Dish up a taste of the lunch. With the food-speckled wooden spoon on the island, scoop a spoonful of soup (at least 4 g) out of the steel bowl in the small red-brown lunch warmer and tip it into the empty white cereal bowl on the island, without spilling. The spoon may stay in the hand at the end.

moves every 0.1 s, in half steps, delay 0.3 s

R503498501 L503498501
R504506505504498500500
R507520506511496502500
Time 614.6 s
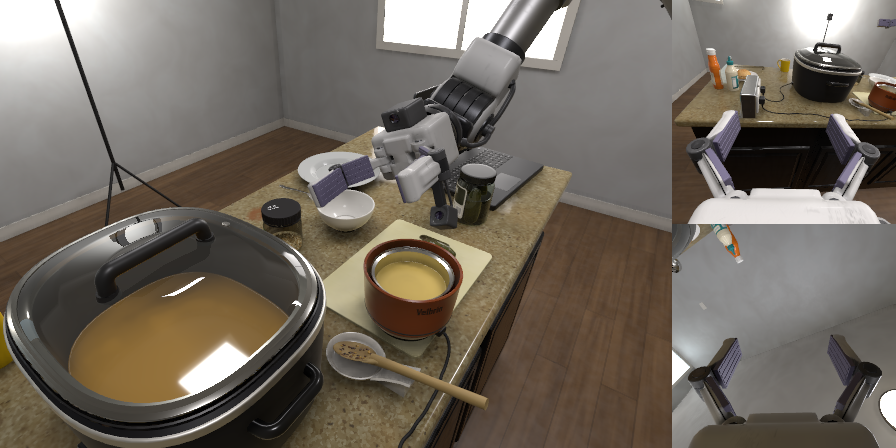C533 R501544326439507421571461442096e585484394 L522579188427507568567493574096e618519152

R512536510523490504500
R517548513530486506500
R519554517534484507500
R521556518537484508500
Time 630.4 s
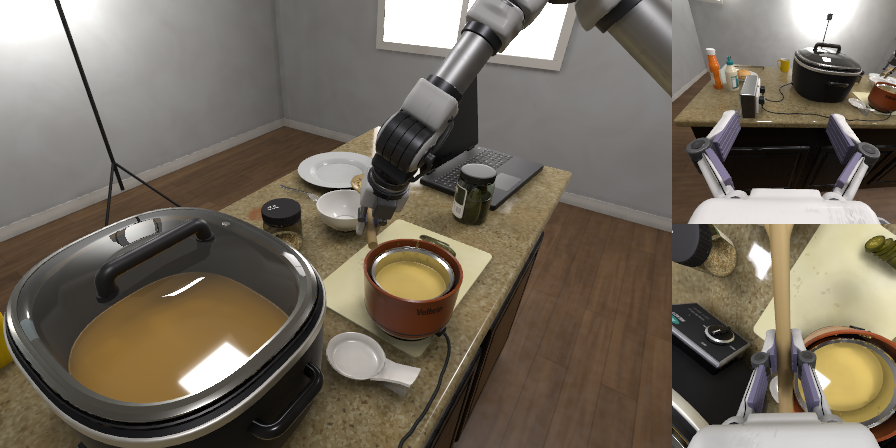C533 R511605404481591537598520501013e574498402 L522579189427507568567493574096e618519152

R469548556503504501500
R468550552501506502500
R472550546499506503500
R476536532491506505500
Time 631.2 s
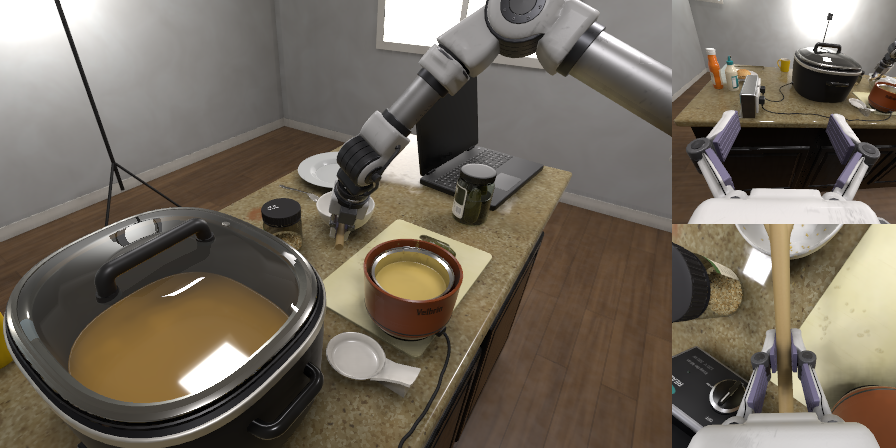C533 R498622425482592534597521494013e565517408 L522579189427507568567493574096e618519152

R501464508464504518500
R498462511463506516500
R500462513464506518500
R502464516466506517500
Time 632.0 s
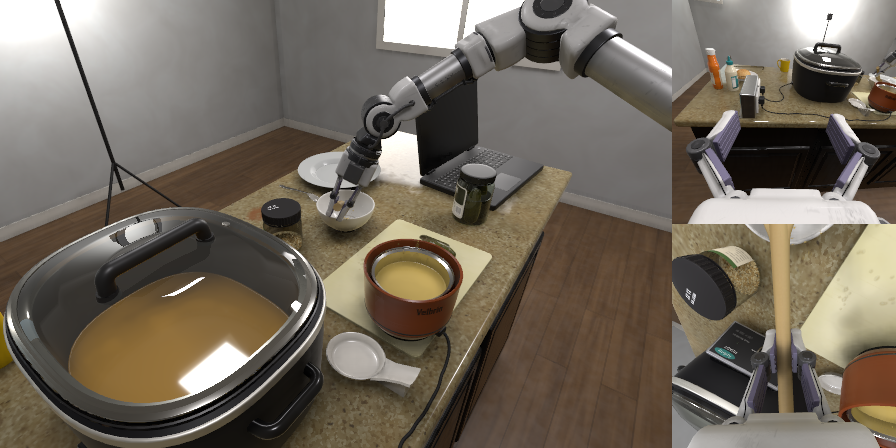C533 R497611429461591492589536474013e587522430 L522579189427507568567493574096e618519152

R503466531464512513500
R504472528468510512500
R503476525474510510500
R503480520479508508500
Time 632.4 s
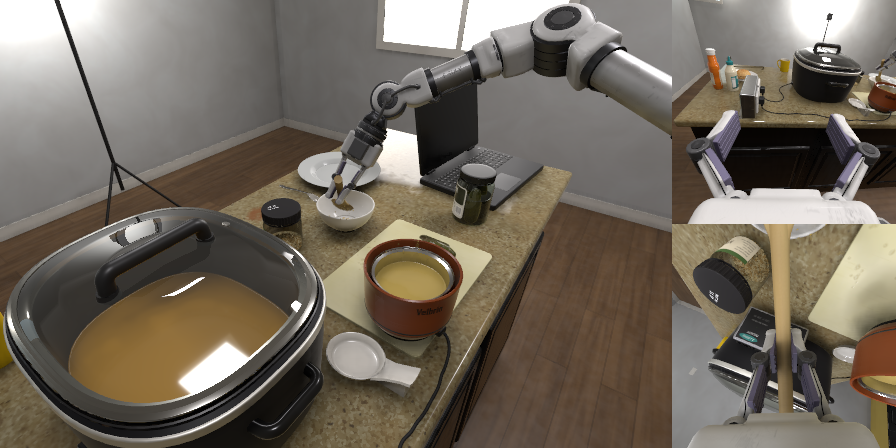C533 R497604435450582473583537458013e596530438 L522579189427507568567493574096e618519152

R504486511487506505500
R506492504494502502500
hold
hold
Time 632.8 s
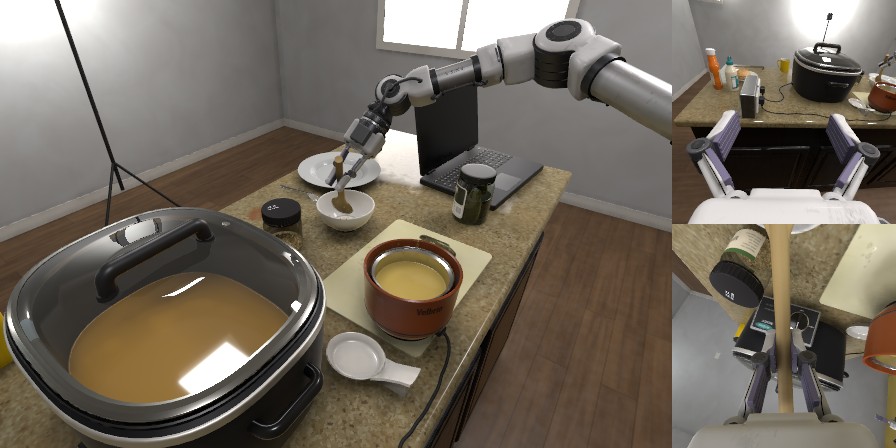C533 R496599440443573462578533447013e600536442 L522579189427507568567493574096e618519152

R503498497
hold
hold
hold
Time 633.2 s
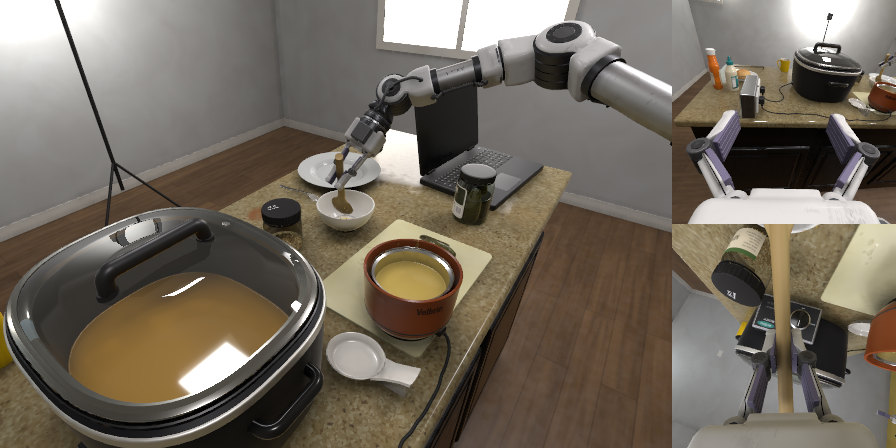C533 R496599440443572461578532446013e601537442 L522579189427507568567493574096e618518152

hold
hold
R506496493
R507496491
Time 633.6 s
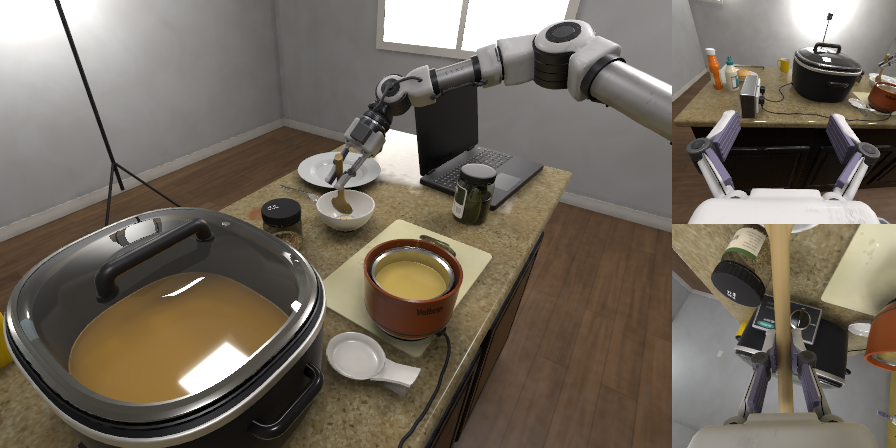C533 R496599440443572461578532446013e600536442 L522579189427507568567493574096e618518152

R505496492
R505496496
hold
hold
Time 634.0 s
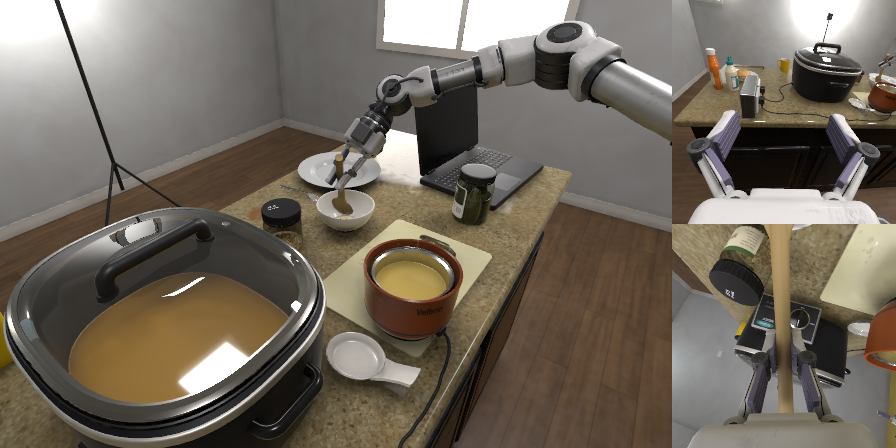C533 R497599439443572461578532446013e601537442 L522579189427507568567493574096e618518152

hold
R505494492506498498500
R506494483513494495500
R505494466522490490500
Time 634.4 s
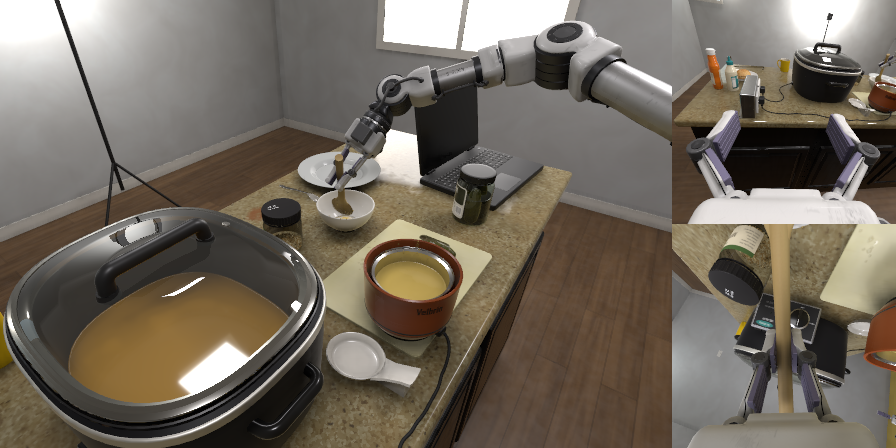C533 R496599439443572461578532446013e601537442 L522579189427507568567493574096e618519152

R505496449529488485500
R507496427532490482500
R513494412527492480500
R515490401520498480500
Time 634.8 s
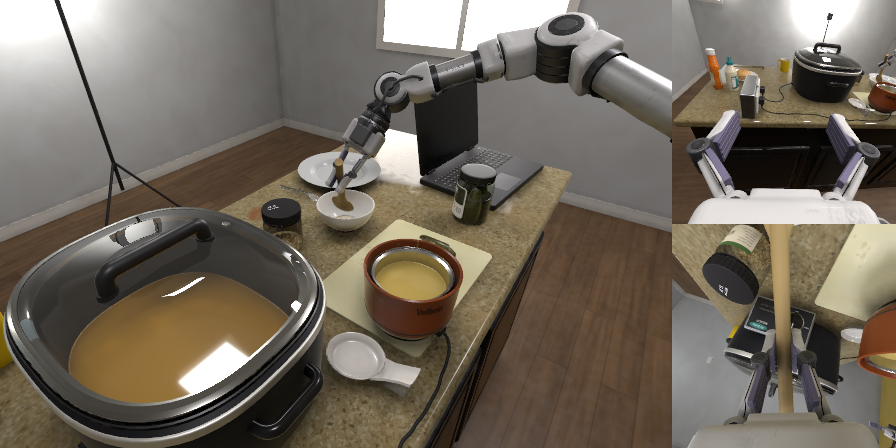C533 R497599435449579467582534454013e600533441 L522579189427507568567493574096e618518152

R519484395512502481500
R523478394506504483500
R525474393505506483500
R526470397505508485500
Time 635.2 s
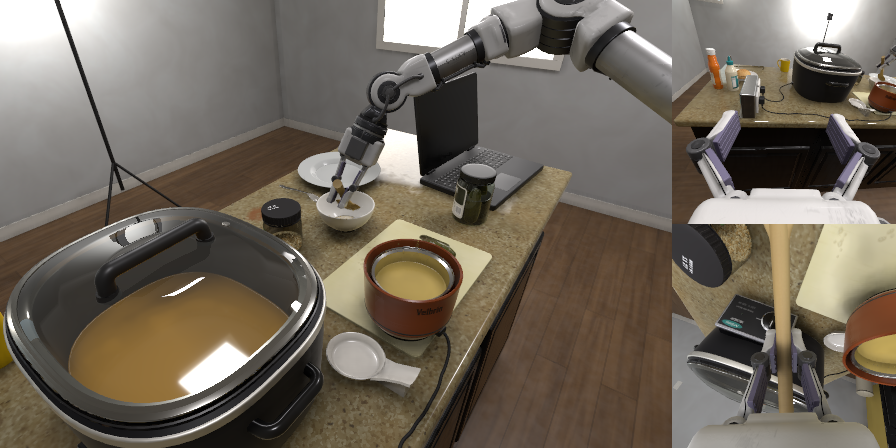C533 R498598417461590480588529462013e593519433 L522579189427507568567493574096e618518152

R528470398507508485500
R530472397510508486500
R533474398510508488500
R534482396513508489500
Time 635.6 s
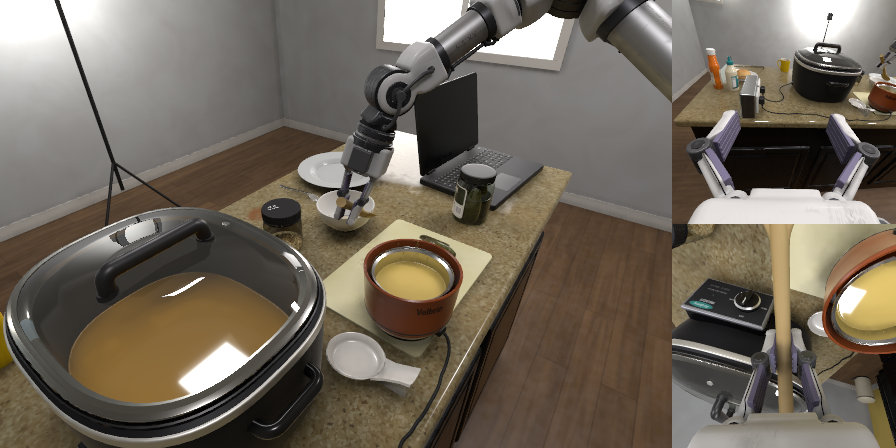C533 R502593396471595487589522459013e586504419 L522579189427507568567493574096e618518152

R538490394513506489500
R540502394514506491500
R536508400511508494500
R533522415508506497500
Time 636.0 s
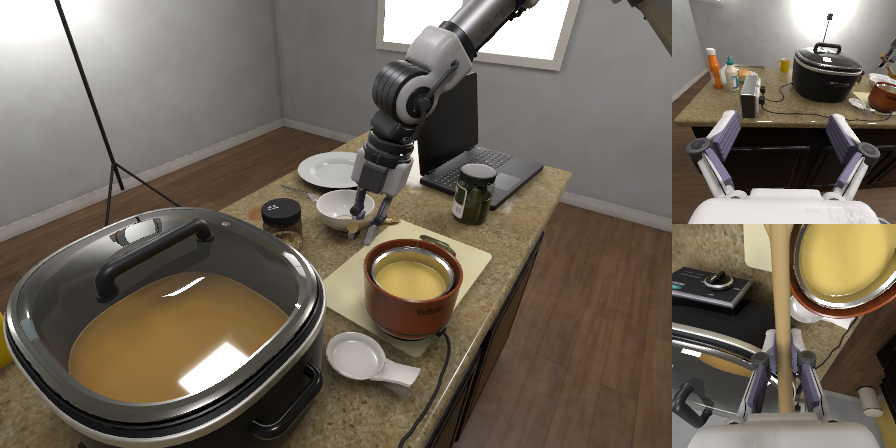C533 R508589375479598498588518456013e581489396 L522579189427507568567493574096e618518152

R524532438504506499500
R514534469498504501500
R509532497494500502500
R506530515491500503500
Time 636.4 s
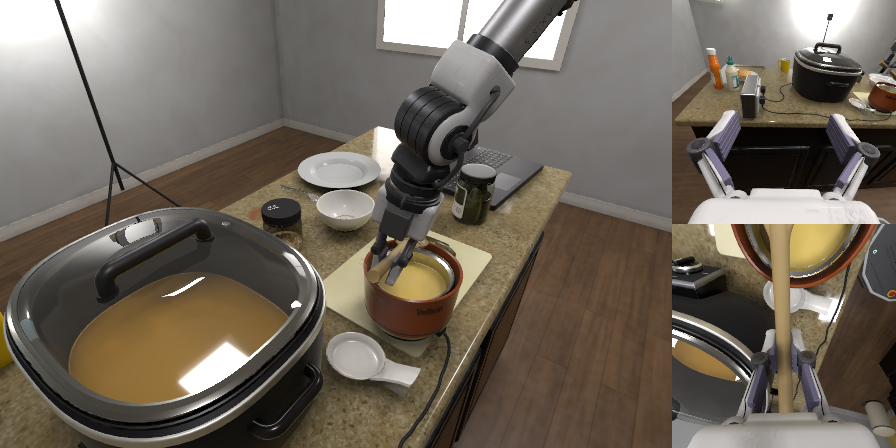C533 R515592355483598508587519454013e577480366 L522579188427507568567493574096e618518152

R507530519491500503500
R507518514491500505500
R508508510489500506500
R509520512482500509500
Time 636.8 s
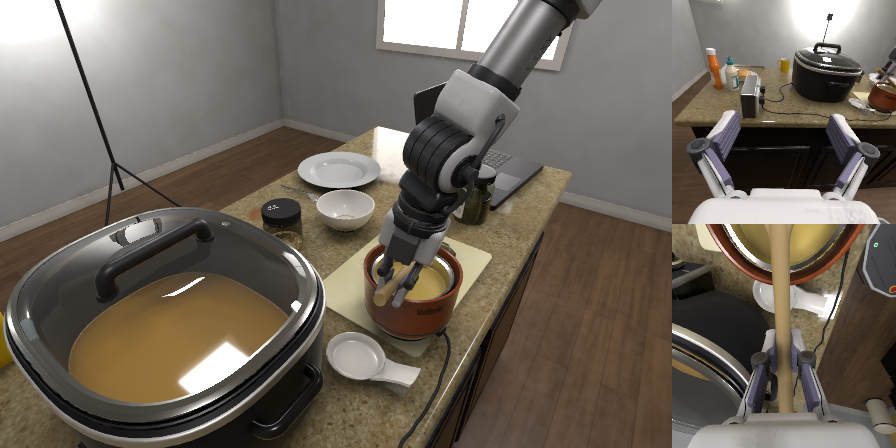C533 R517599354482598505586518452013e574482363 L522579189427507568567493574096e618518152

R507540512480500509500
R501544502511500496500
R493538488551500477500
R492534477577500465500
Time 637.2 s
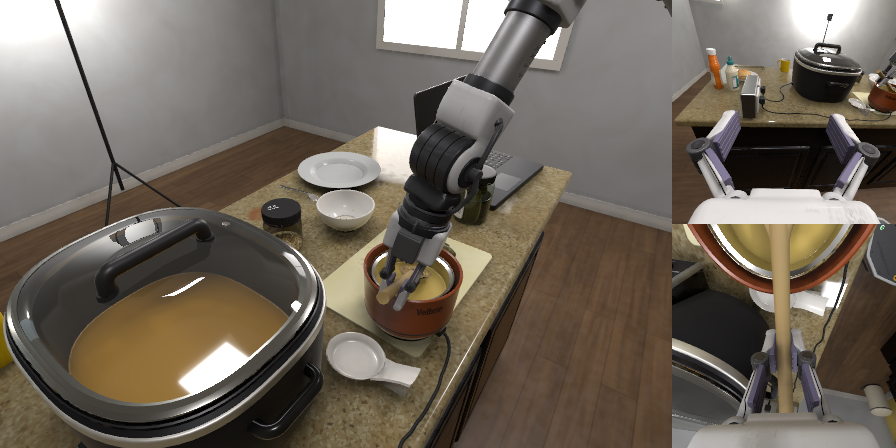C533 R518603356477597495585518451013e573485373 L523579188427507568567493574096e618519152

R498538482584500463500
R502522495565500474500
R503488503523500492500
R502468506491500505500
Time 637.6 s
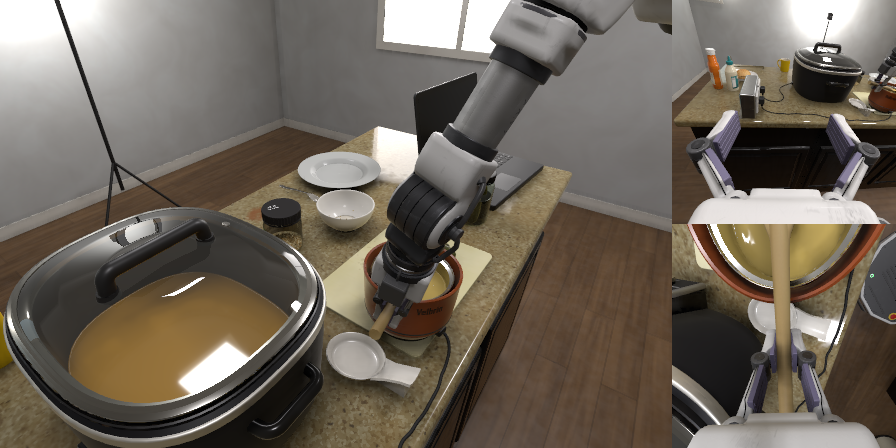C533 R516612354493595529588520457013e564491350 L522579189427507568567493574096e617518152

R504472505486500507500
R502486499492500503500
hold
hold
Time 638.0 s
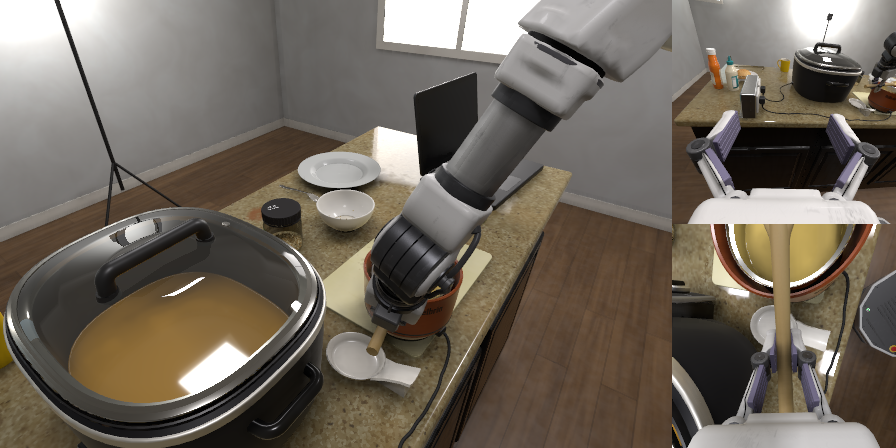C533 R516610353498590544589521460013e561497335 L522579189427507568567493574096e618518152

R501500502
hold
hold
R503498503
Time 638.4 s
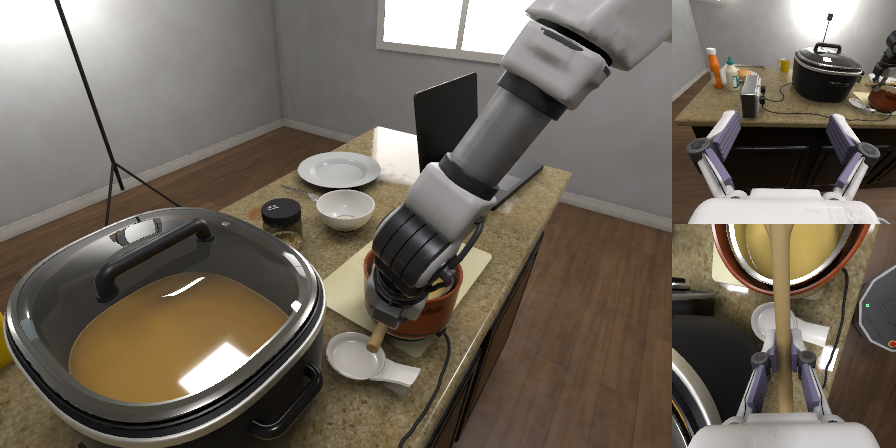C533 R516609352498591542589521460013e563495335 L522579188427507568567492574096e618519152

L503498501
hold
R501500502
hold
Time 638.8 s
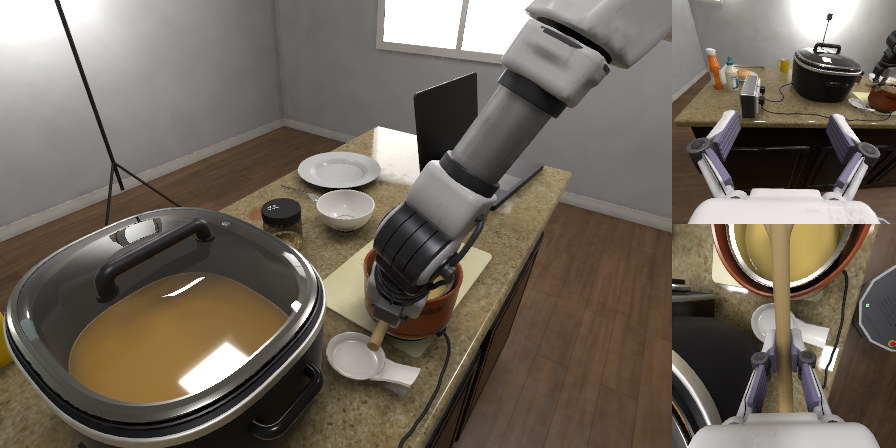C533 R516609353498591542589521460013e563495336 L522579189427507568567493574096e618518152

hold
hold
hold
hold
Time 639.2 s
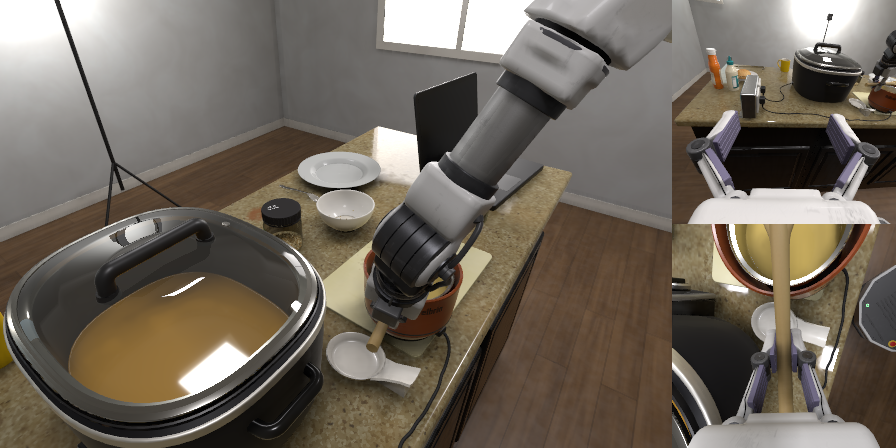C533 R516609353498591542589521460013e563495336 L522579188427507568567493574096e618518152

hold
hold
hold
hold
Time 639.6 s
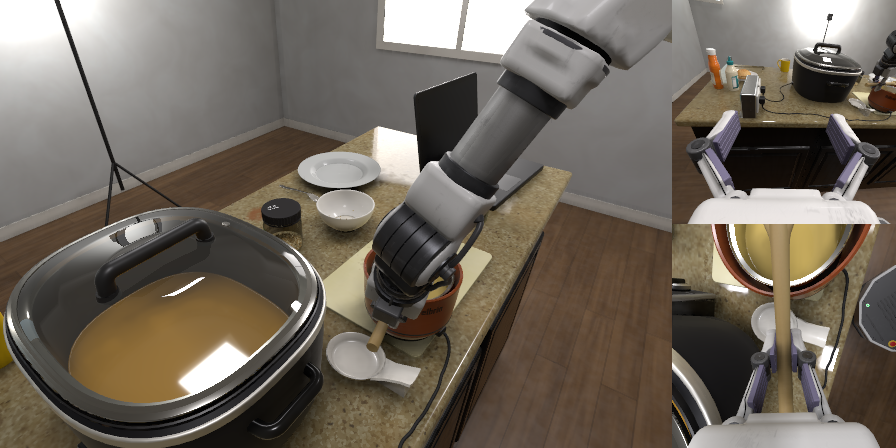C533 R516609353498591542589521460013e563495336 L522579188427507568567493574096e618518152

hold
hold
hold
hold
